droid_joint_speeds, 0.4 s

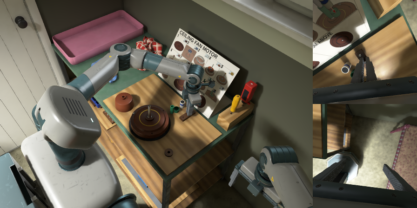R joints -30 125 36 127 -65 73 -127, 448 -337 245, 0 0 -100, 0 -100 0, 128. L joints 83 29 -90 88 -96 86 -147, 662 147 45, 0 0 -100, -43 -90 0, 8. Torso joints 661. Base. Camera 28 -390 1075, 40 51 -76, 79 -62 0

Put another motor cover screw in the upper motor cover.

[0.00, 0.00, 0.00, 0.00, 0.00, 0.00, 0.00, 0.00, 0.06, 0.23, 0.04, 0.49, 0.04, 0.09, 0.64, 1.00, 0.000, 0.000, 0.000, 0.000]
